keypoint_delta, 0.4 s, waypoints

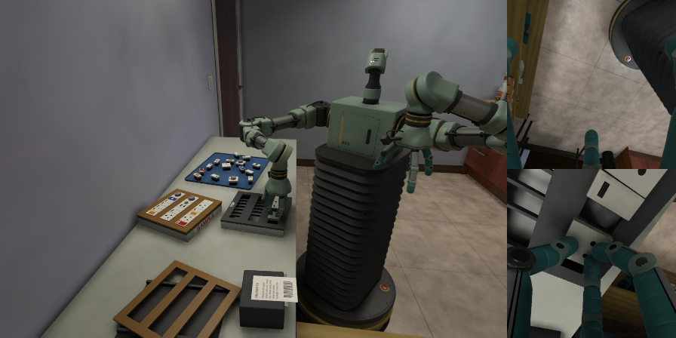R 81 594 876, -2 100 -1, 96 1 -26, 11, tips 0 -24 148, 8 4 147, -6 4 147. L 430 363 717, 0 100 0, -70 0 72, 142, tips 0 82 147, 71 -41 147, -71 -41 147. Base. Camera 658, -1 43 90, 100 1 0

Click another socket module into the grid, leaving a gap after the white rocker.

R486478510509500504501499506t500497497i498499500m501499500 L497501496500500501500500501 B500500500
